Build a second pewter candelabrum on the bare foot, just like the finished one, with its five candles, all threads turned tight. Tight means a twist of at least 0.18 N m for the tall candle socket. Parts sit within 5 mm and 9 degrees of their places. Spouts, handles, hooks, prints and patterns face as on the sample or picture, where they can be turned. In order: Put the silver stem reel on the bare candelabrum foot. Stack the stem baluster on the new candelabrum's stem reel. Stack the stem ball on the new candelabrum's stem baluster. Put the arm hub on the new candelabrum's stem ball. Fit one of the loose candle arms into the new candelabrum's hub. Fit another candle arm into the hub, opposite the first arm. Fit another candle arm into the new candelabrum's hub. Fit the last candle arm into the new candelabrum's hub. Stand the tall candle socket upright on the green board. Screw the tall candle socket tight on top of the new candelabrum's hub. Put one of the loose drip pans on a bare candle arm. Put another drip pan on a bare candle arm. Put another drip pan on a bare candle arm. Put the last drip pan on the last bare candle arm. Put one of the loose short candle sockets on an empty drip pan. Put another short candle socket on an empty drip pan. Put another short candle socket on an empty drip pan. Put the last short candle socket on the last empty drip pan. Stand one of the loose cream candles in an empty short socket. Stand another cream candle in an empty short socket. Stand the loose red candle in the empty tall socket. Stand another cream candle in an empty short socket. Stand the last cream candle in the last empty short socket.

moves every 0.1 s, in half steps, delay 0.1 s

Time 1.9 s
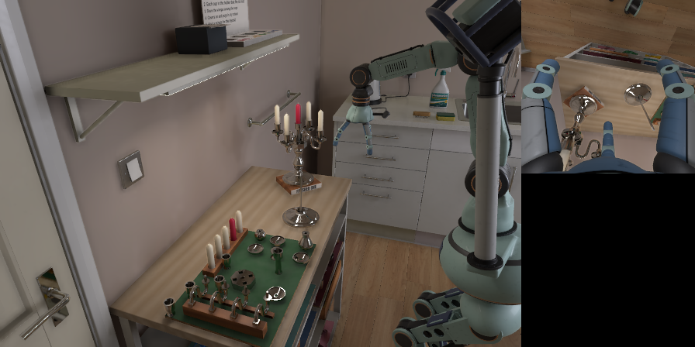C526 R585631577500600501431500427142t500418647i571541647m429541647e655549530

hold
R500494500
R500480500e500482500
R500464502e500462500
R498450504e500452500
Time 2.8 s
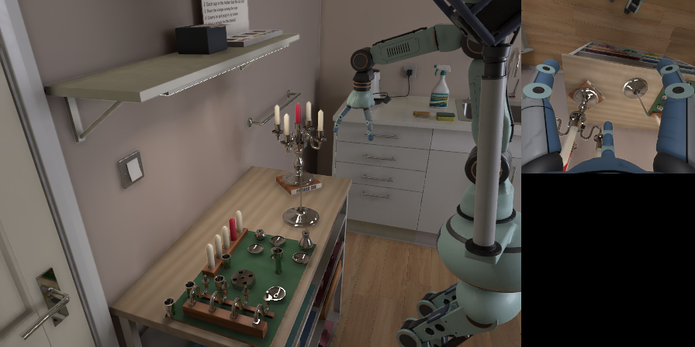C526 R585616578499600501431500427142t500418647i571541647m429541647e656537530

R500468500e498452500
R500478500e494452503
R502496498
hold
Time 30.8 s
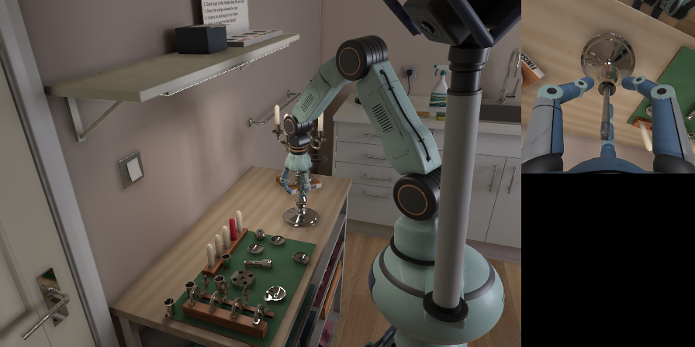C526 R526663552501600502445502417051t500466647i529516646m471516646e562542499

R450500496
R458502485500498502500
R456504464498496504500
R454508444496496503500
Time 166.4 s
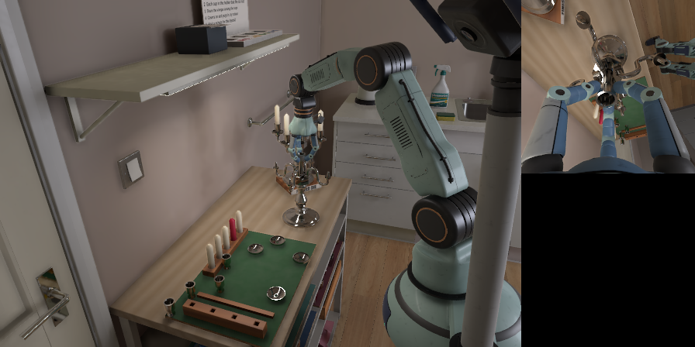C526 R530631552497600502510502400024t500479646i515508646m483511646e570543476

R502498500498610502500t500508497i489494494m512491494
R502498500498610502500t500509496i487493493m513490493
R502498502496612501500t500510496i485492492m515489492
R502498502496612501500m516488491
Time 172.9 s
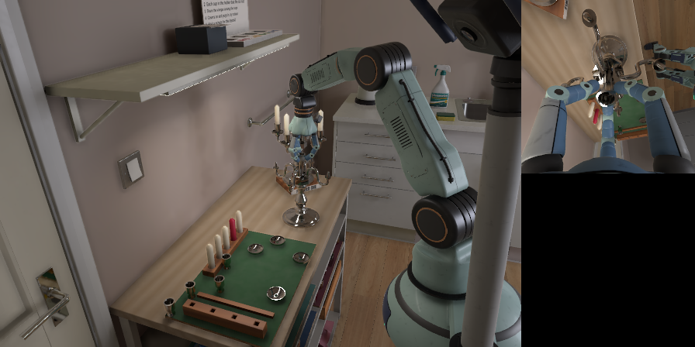C526 R530630552497600502527503404028t500477646i516509645m480511646e570543476

hold
R500500500500502500500t500504500i498499501m503499501
R500500500500504500500
Rt500504500
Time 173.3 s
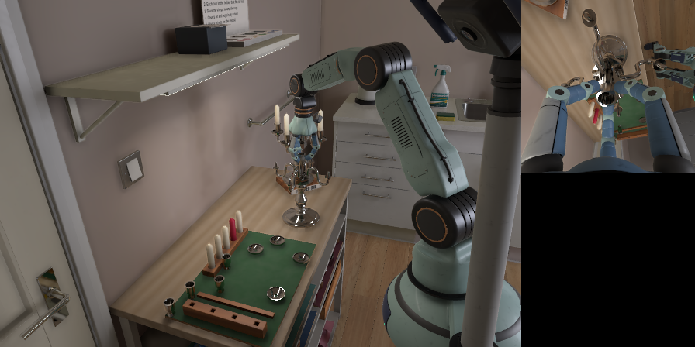C526 R530630552497600502526503404027t500478647i517509646m481511646e570543476

R500502500500502500500t500502499i498499499m502498499
R500502500500504500500t500507497i492495496m508495496
R500502500500512500500t500512495i486492492m514491492
R500500500500550502500t500513494i485491491m516491491
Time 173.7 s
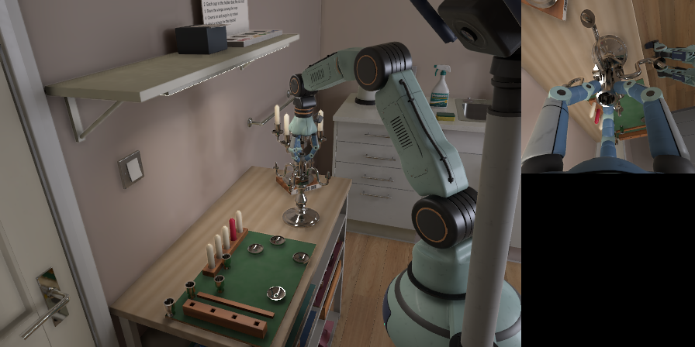C526 R530630552497600502523503403024t500479646i515509646m482511646e570543476

R500500500498588502500i486492492
R500500500496606501500m514490492
R500498500496612501500t500511495
R502498500498610502500
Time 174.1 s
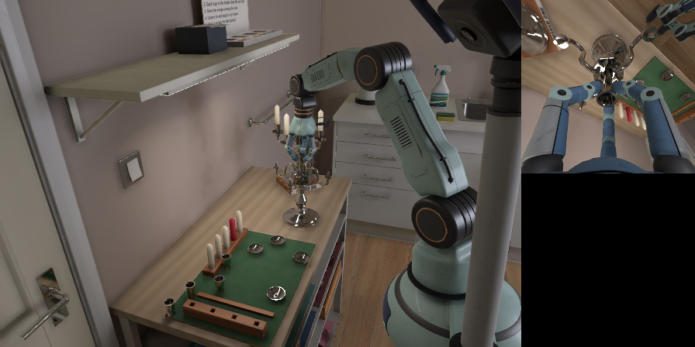C526 R530631552497600502460500408022t500480646i515508645m483511646e570543476

R502498500498612502500
R502498500496610501500
R502498500496612501500
R504498500496612501500
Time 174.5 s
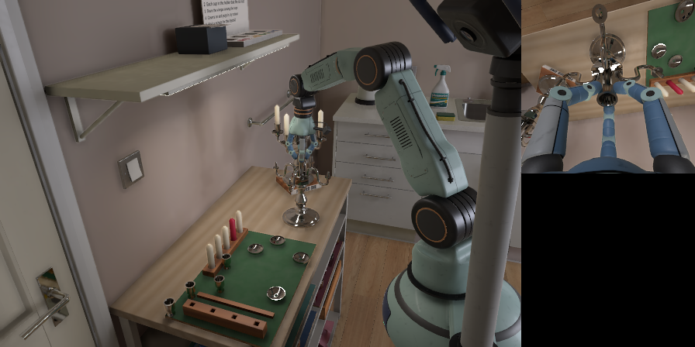C526 R530631552497600502406498467022t500481646i515509646m483512646e570543476

R504498500498610502500i485492492m513488492
R504498500498612502500
R504498500496610501500
R504498500496612501500
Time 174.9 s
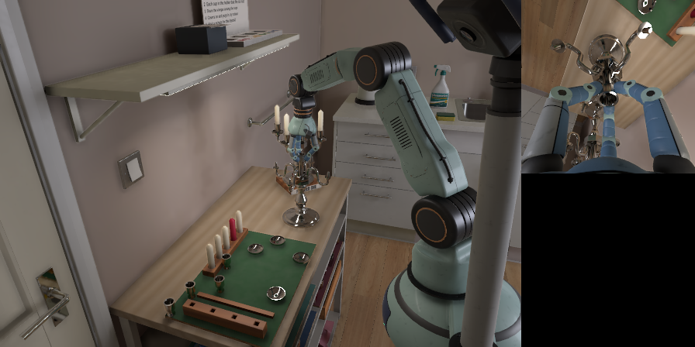C526 R530631552497600502412496548023t500481645i516509646m483512646e570543476

R504498500496612501500t500509496i483492491
R504498499498610502500
R506498499498610502500
R506498499496612501500
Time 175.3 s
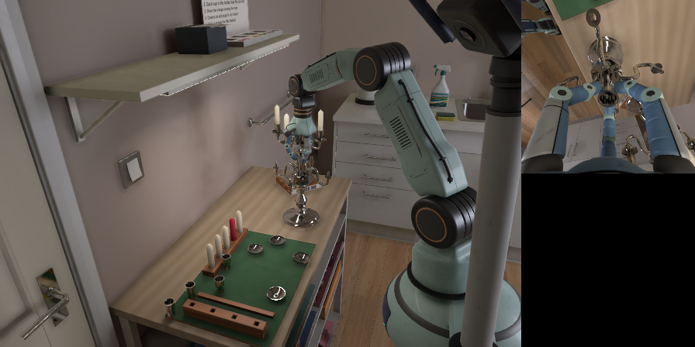C526 R530631552497600502476497597023t500481645i516509646m484512646e570543476

R506498499496612501500
R504498499498610502500
R504498497498610502500
R504498497496610501500
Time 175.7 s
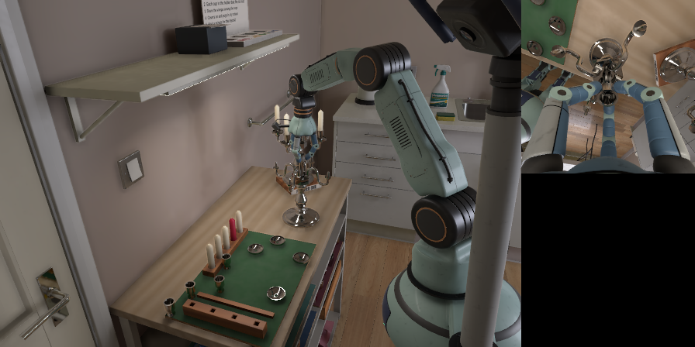C526 R530631552497600502555500584023t500480646i516509646m484511645e570543477

R504498497496612501500i482493490m511488493
R502498496496612501500
R502498496496612501500
R502498496498612502500
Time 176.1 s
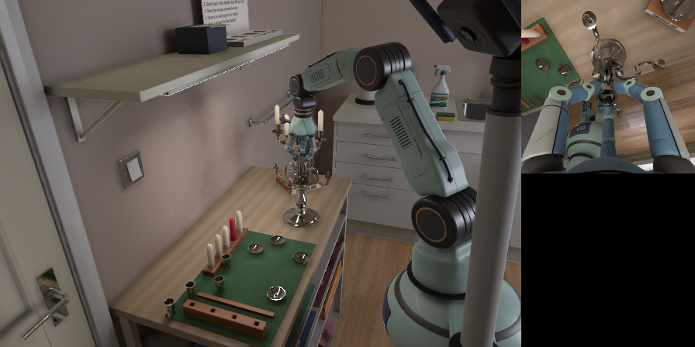C526 R530631552497600502599503516022t500480646i516508646m484510645e570543477

R500498496498610502500
R500498496496612501500
R500498498496604501500t500512495i483495492
R500498498498564500500
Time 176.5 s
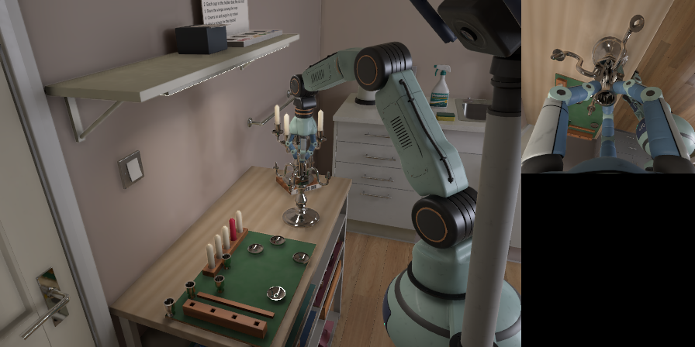C526 R530631552497600502578504438022t500479646i515508645m483509645e570543476

R500496498500524500500
hold
hold
R498498498500498500500t500509496i489495494m510493495
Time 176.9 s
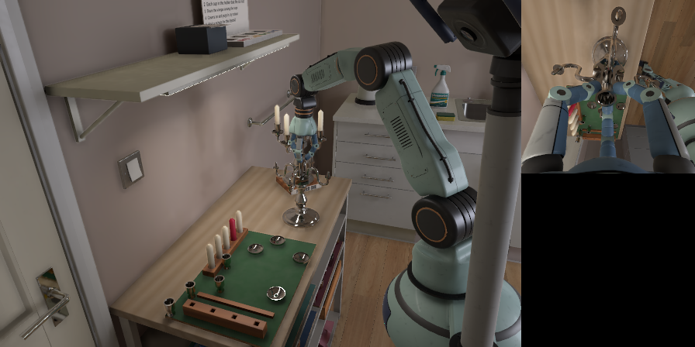C526 R530631552497600502565504424023t500479646i514508645m482509646e570543476

R498498498500496500500t500503499i496498499m503498499
R498498498500496500500t500499500i501500500m499501500
R500498498500488500500t500497500i502502500m497501500
R500498500502450498500
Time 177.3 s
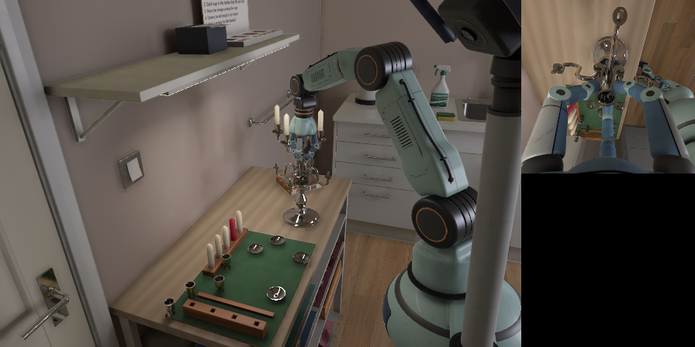C526 R530631552497600502567504426026t500477647i516509646m481510646e570543476

R500500500502412498500
R498500500502394498500m500501500
R500500500502388498500t500501500
R500500500504388499500
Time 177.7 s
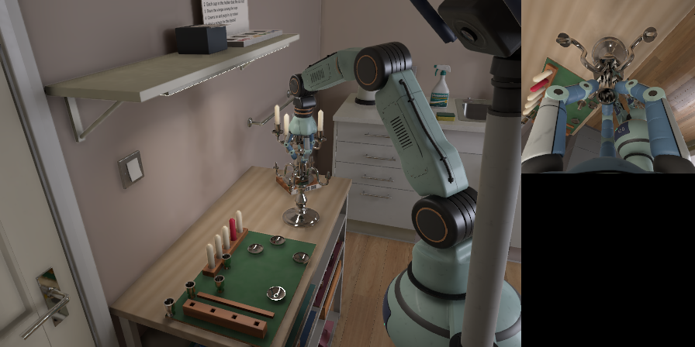C526 R530630552497600502598503482029t500476646i517511646m480511646e570543476

R500500500504390499500i500498499
R500500500502390498500m500499500
R500500500502388498500
R500500500502388498500i499497499
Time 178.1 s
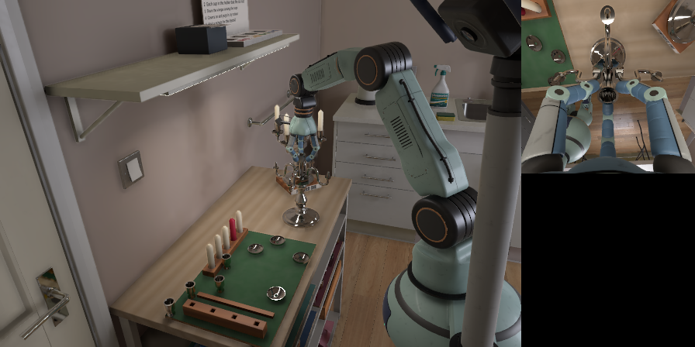C526 R530630552497600502580501560029t500477646i518511646m480511646e570543476

R500500498502388498500
R500500498502390498500i498496499
R500500498502388498500
R500500498502388498500
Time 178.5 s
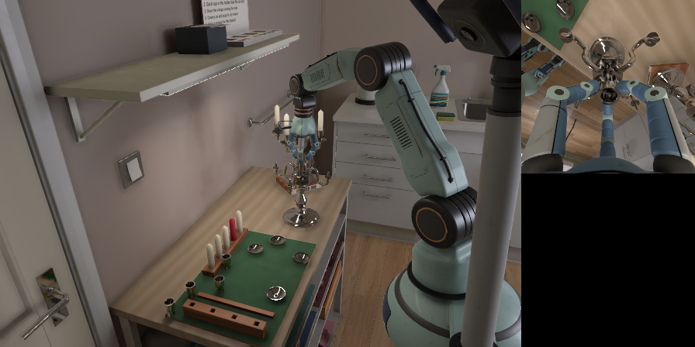C526 R530630552497600502510498599030t500477646i519512646m480510646e570543476

R500500498504388499500i497495499
R500500498504390499500
R500500500502388498500i496495498
R502500500502388498500
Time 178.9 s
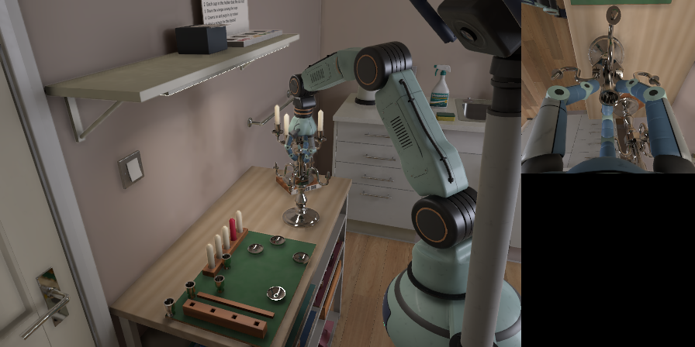C526 R530630552497600502433496574029t500477646i519511646m480510646e570543476

R502500500502390498500
R502500500504390499500i496497498
R502500500504388499500
R500498500502388498500
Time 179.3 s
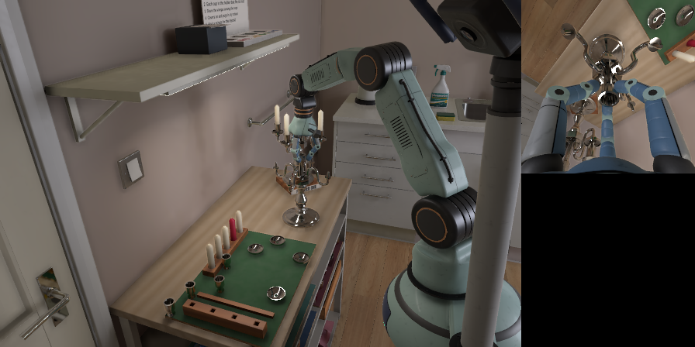C526 R530631552497600502400497500029t500477646i518509645m479510646e570543476

R500498500502390498500
R500500502504390499500
R500500500504388499500i497499499m502501499
R500500500504388499500
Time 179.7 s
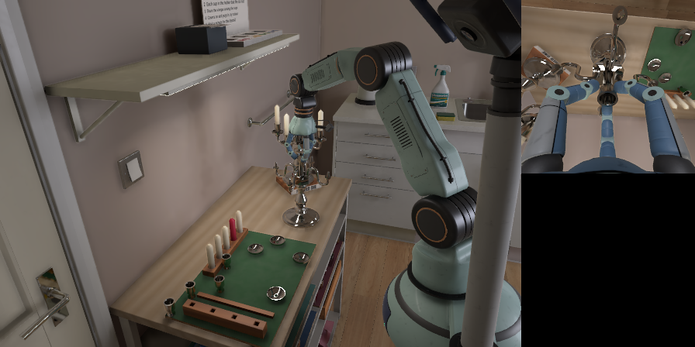C526 R530630552497600502432499426028t500477646i516509645m479510646e570543476

R500500502504390499500i498499499
R500500502504390499500
R500500500502396498500m500499500
R500500500502434498500i499498500
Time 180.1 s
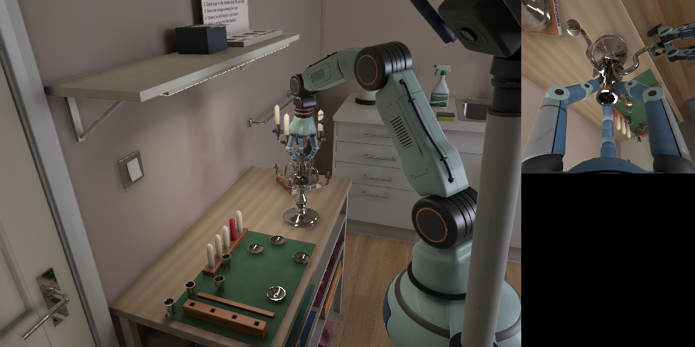C526 R530630552497600502508503400027t500477646i516510645m480511645e570543476

R500500500500476500500i500498500
R500500500500496500500
Ri500499500
Rt500505500i502501501m503500501
hold
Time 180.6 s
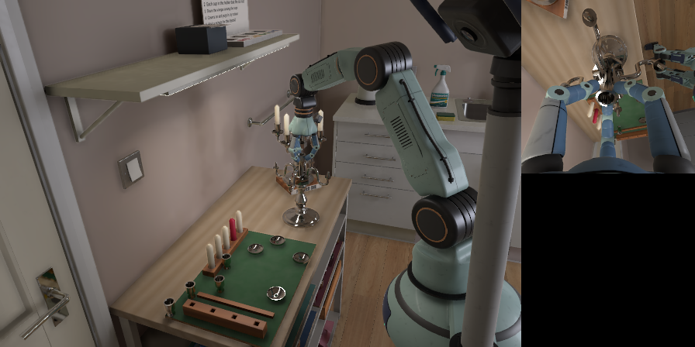C526 R530630552497600502527503404027t500477647i516509645m480510646e570543476

R500500500500502500500t500499500m503499501
R500500500500504500500t500504498i497498499m504498498
R500500500500504500500t500512495i487493494m513492493
R500500500500504500500t500514495i485492493m514491492
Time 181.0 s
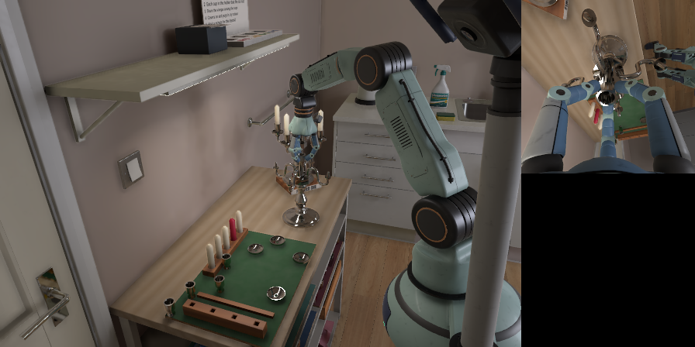C526 R530630552497600502525503403025t500478646i517509646m482510647e570543476

R502500500500512500500t500511495i489494494m512492493
R500500500498548502500t500513494i487492493m515491492
R500500500498588502500t500515493i484491491m517489490
R502500500496606501500t500516493i483490490m518488489
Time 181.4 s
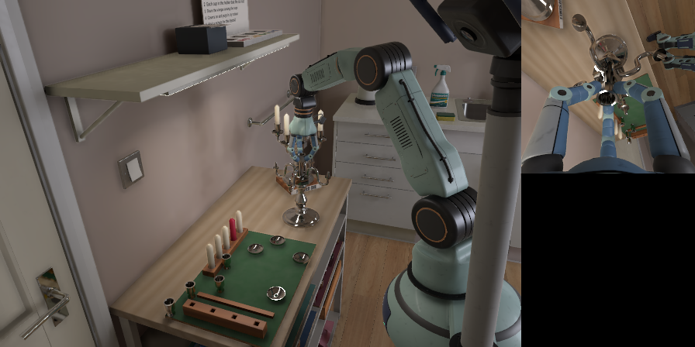C526 R530631552497600502501502400023t500480646i515509645m483511646e570543476

R502500498496612501500t500516492i481489489m519486488
R502500500496610501500t500518491i479488487m522485486
R502498500496612501500t500519490i477487485m524484484
R502498500496612501500i477486485
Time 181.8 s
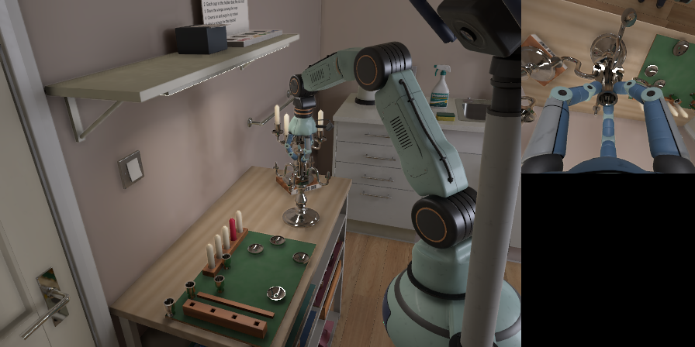C526 R530631552497600502427499431022t500481646i515509645m483511646e570543476

R502498500498612502500m524483483
R502498500498610502500
R502498500496610501500
R504498500496612501500
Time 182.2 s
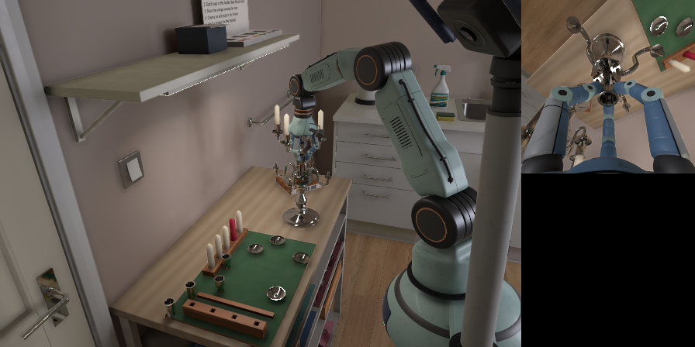C526 R530631552497600502400497507022t500482645i515509645m483511646e570543476

R504498500496612501500
R504498500496612501500
R504498499498612502500i476486484m522482484
R504498499498610502500
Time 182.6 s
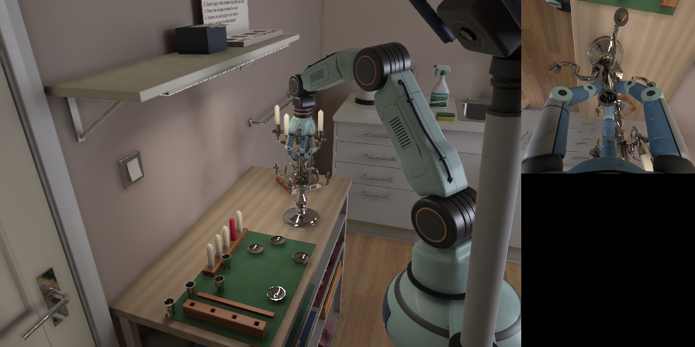C526 R530631552497600502438497579022t500482645i516509646m484511645e570543477

R504498499496612501500
R504498499496612501500t500518491i475487483
R504498499498612502500
R504498499498610502500
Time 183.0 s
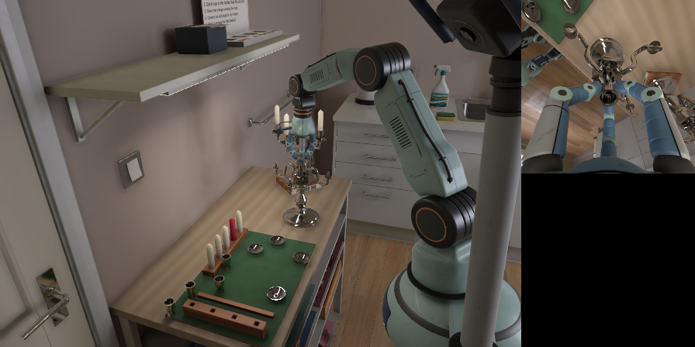C526 R530631552497600502517499599022t500481646i516509646m484511645e570543477

R504498499496612501500
R504498497496612501500i474488483m520482485
R504498497498610502500
R502498496498610502500
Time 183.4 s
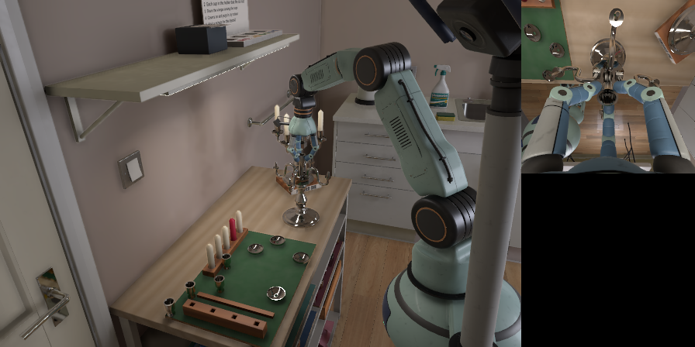C526 R530631552497600502584502554022t500481646i516508646m484510645e570543477

R502498496496612501500
R502498496496612501500
R502498496496610501500
R502496496498612502500
